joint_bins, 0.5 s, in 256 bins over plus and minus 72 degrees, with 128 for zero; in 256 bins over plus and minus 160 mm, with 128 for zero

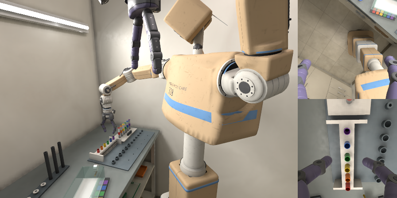R joints 78 61 -105 75 -63 1 -32, 361 -506 143, 0 0 -100, -74 68 0, 54, tips 0 -35 146, 0 35 146. L joints 167 5 -147 83 -84 78 -142, 328 243 634, 0 0 -100, 0 -100 0, 126, tips 0 75 146, 0 -74 147. Torso joints 729. Base. Camera 430 564 646, -32 -91 -25, -94 33 -1

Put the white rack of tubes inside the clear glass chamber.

119 111 127 111 136 130 125 109 128 128 128 128 128 128 128 128 128 128 128 128 128 255 128 128 128 128 128 128 128 128 128 128
